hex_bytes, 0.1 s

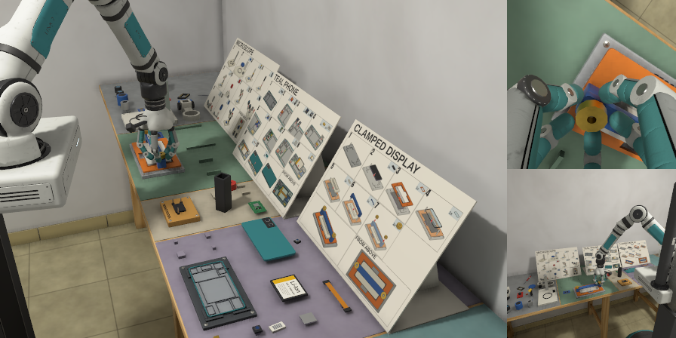R -289 684 1435, 0 100 0, 4 0 100, 36, tips 0 -26 147, 25 -9 147, 16 20 146, -14 22 146, -25 -7 146. Base. Camera 747, 0 46 89, 100 1 0

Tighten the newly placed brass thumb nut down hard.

7FA7FE7FA7F57FA57DC4C800800800800800800800800800800800800800800800800800800
